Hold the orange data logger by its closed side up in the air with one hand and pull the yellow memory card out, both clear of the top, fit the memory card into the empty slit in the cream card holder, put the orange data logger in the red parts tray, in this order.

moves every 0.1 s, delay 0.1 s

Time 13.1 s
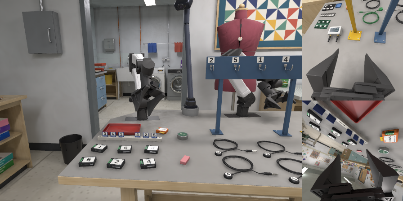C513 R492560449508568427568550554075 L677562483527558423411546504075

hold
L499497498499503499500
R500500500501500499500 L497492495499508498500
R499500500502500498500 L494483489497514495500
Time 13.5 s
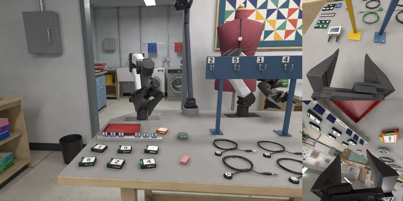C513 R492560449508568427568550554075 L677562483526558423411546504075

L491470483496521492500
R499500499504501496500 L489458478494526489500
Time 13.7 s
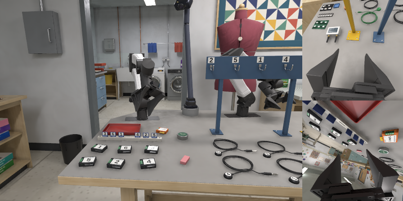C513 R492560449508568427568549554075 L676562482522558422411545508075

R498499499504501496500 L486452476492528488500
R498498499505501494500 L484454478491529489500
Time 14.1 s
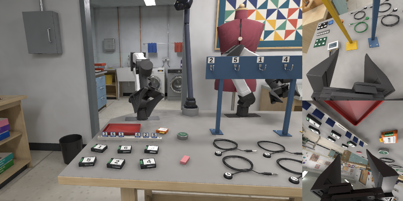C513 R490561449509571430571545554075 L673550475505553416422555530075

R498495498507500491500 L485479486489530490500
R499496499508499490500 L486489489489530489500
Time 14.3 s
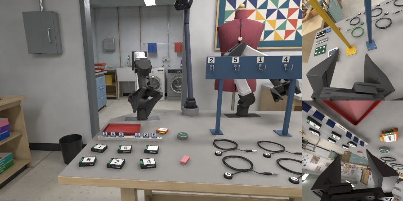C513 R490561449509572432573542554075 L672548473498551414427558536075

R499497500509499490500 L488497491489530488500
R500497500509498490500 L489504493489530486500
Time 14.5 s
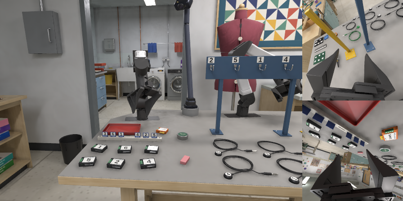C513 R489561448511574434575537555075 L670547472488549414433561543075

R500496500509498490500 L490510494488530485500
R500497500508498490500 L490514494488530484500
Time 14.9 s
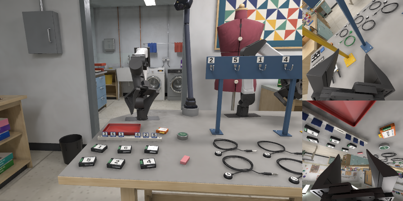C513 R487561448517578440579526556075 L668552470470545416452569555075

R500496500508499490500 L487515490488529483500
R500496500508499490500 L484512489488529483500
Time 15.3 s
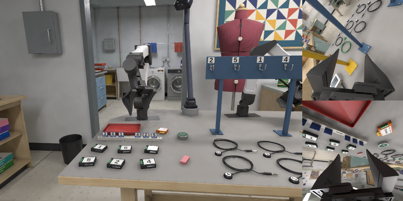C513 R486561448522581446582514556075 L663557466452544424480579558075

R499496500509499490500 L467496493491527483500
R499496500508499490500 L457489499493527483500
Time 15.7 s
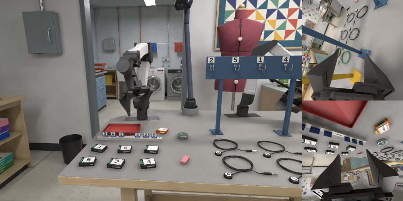C513 R485561447527583452583505555075 L654557464441545432501584554075

R499495501508499489500 L429474523494525479500
R499495500508499489500 L422480527496523480500
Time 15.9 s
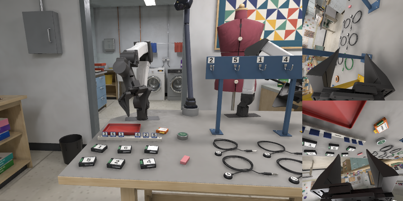C513 R484561447530584455584499555075 L646552464439548437518586548075

R499495499508499489500 L419490527499521481500
R499496499508499489500 L420500521501517480500
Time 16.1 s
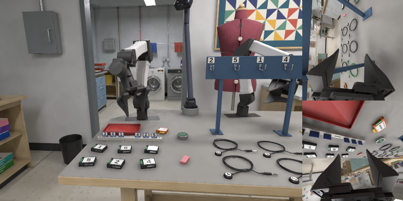C513 R483561447534584458584494554075 L634547467436552443533585540075

R499496500508499489500 L424510512500513479500
R499496500508500490500 L429518502498507478500
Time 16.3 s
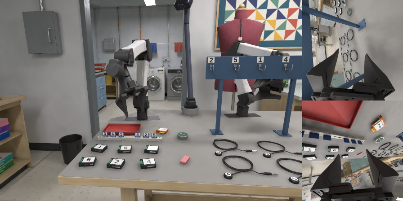C513 R483561447538585462584487553075 L617546473434558453551581529075

R499495500508500490500 L432522492495502477500
R499495500508500490500 L433522484491496477500
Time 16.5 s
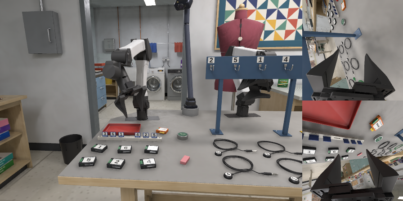C513 R482562447540585465583483552075 L608548476434563459559577523075

R498495499508500489500 L433519479486492477500
R498496500508500489500 L432517475482489478500
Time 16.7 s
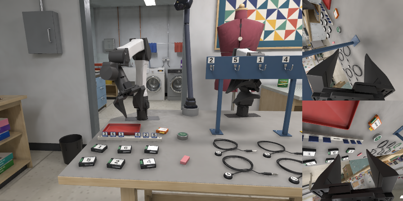C513 R482561446543585469583476551075 L594552478440570463571569514075

R498496500508501489500 L431516474480488478500
R499495500507501489500 L431516470478489478500
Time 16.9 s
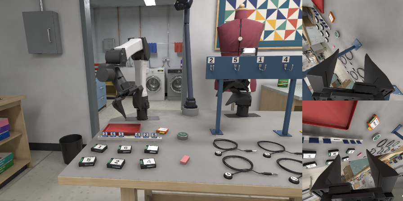C513 R481561446546584471583472549075 L586555478444573461577563509075

R499495499507501489500 L429510465476492478500
R499495499506500490500 L422503466475497481500
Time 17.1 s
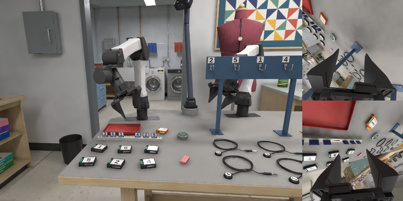C513 R480561446549583474582467547075 L577561478455579457585552506075

R499495498505500491500 L418503470476501483500
R499496499504500492500 L418507476479505483500
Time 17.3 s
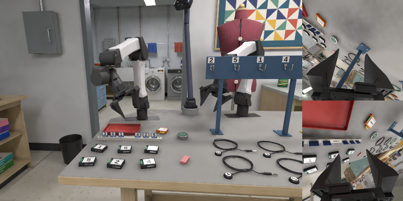C513 R480561446551582476581463545075 L565562474463579451590543500075

R500495499503500493500 L420513480481509483500
R500495499503500494500 L421516482483512482500
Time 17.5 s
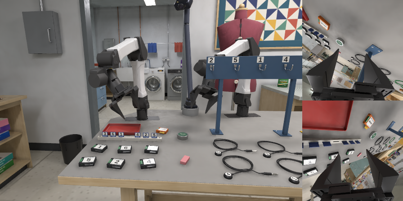C513 R480561446554581479580459544075 L550564471468577445594533492075

R500496498502500495500 L423519482484516481500
L427521483485518480500
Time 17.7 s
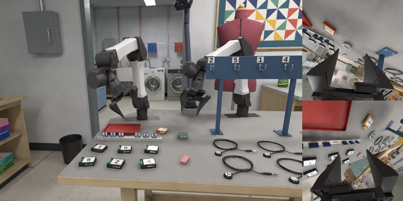C513 R480561446555581480579457543075 L538567469470576442595527485075

R499497498 L433523485487520478500
R499497498500500497500 L446524488489519477500
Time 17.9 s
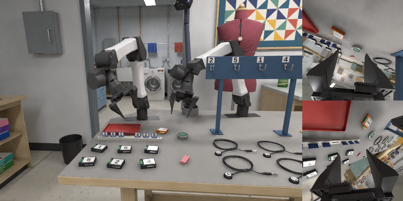C513 R480561447556581481579456543075 L526569466469574440595519476075

L459523491490517478500
L476520495492514481500
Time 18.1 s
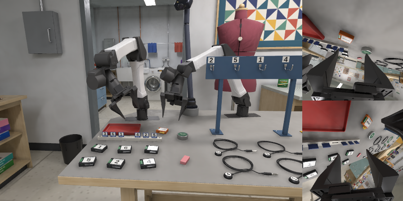C513 R480561447556581481579455543075 L517572464470573439594512467075

L492516498
hold
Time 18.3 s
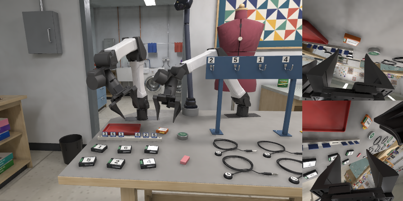C513 R480561447556581481579455543075 L514574463471574439592505462075

R499497496
hold
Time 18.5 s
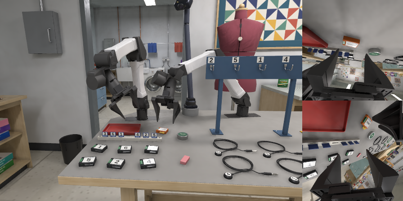C513 R480561447556581481578455543075 L514575463472574439592502461075

hold
L499506499498501497496
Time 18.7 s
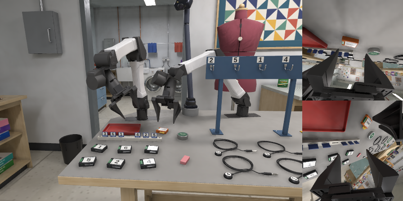C513 R480561447556581481578455543075 L515575463473574439592501460075

L493515499496504498500
L487526498494506500497
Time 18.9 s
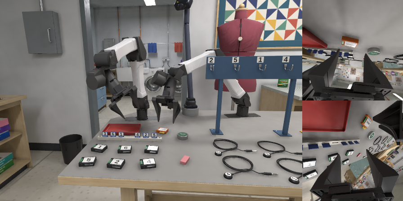C513 R480561447556581481579455543075 L515575463473574439592500460071

L485537495495507500500
L488547494497506499500
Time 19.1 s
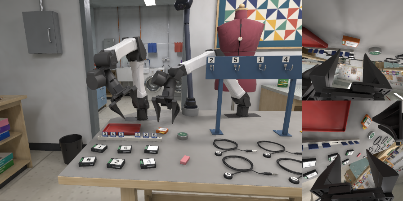C513 R480561447556581481579455543075 L513576463470572438591501458068

L494547494499505497500
L499540495500503496500
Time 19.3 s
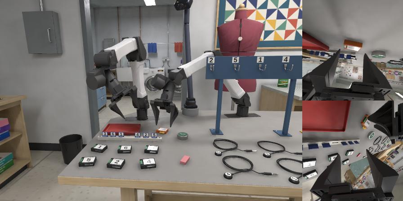C513 R480561447556581481579455543075 L512580462469572437590500456068

hold
L500518498
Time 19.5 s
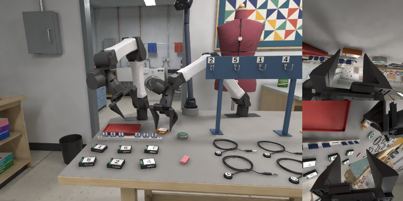C513 R480561447556581481579455543075 L512584461470572438590499456068

hold
hold
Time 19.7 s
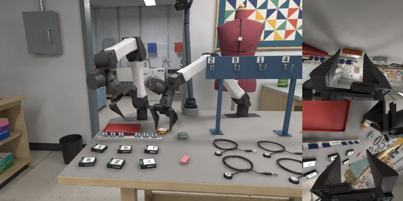C513 R480561447556581481579455543075 L512584461470572438589499455068

L500517499501501499460
L500517499501501499460
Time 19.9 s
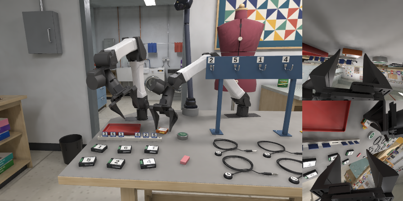C513 R480561447556581481579455543075 L512584461470572438589498455068

L501517499501501498460
L503518499502501497460
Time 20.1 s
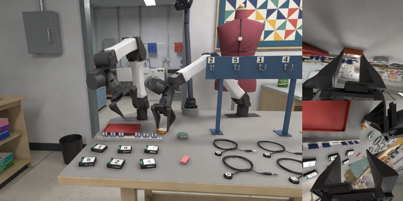C513 R480561447556581481579455543075 L511584461469571437589500455049

L503518500502501497490
L503518500502501497490
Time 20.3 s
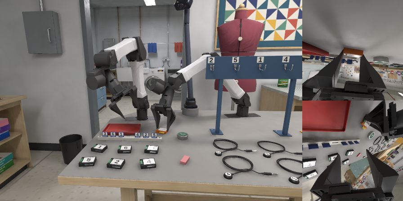C513 R480561447556581481579455543075 L511584461469571437589500455049

L503518500502501497490
hold
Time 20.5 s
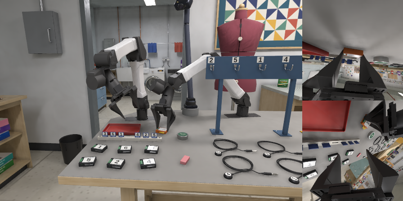C513 R480561447556581481579455543075 L511584461469571437589500455049

hold
hold
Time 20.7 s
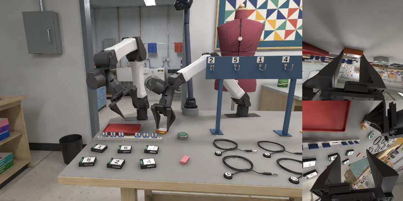C513 R480561447556581481579455543075 L511584461469571437589500455049

hold
R505497500500500498497 L502506500500503499500
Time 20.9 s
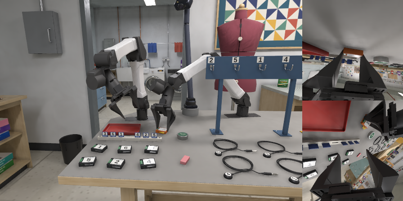C513 R480561447556581481579455543075 L511584461469571437589500455049

R511496504500500498493 L501493501499507501500
R522493510502501497500 L505476503499512504500
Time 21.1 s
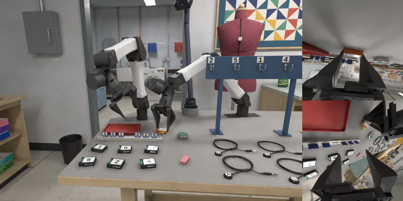C513 R480561447556580481578455543068 L511584461468571437589499454049

R535490517503501496497 L511460508499518507500
R549486525504502495500 L525448515500524509500
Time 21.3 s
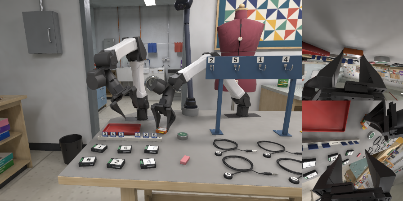C513 R481561447557580482578455543065 L511583461466571438587499451049

R557483529504502494497 L534436521500528513500
R561482530505504492500 L540430526501530516500
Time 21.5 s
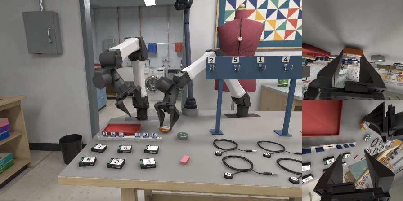C513 R489559452558580485577453543062 L518578465459572444581501442049

R562482530507505490496 L544433531501532515500
R563484529510506488500 L544442535501534514500
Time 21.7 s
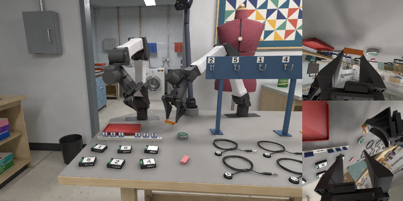C513 R497556457560579486576450542058 L526568469447569450574507433049

R563484529513507485497 L544454537500535511500
R563483528515508483500 L539466535499535510500
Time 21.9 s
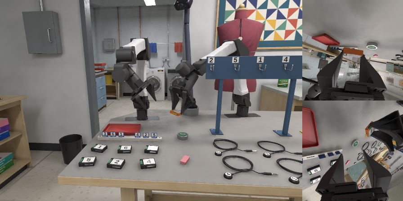C513 R506554461563577489574445539055 L532560473437565457563511423049

R562483528517508481497 L532474531497534510500
R560482526518509480500 L521480525495533513500
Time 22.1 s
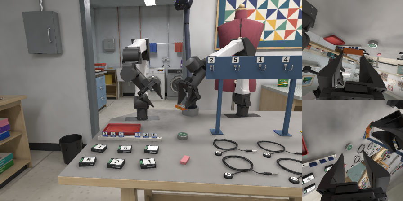C513 R514552465568573493571438534052 L538557478430563466552513415049

R558482524518509479496 L514484520492532515500
R557481522519509478500 L514487515490531517500
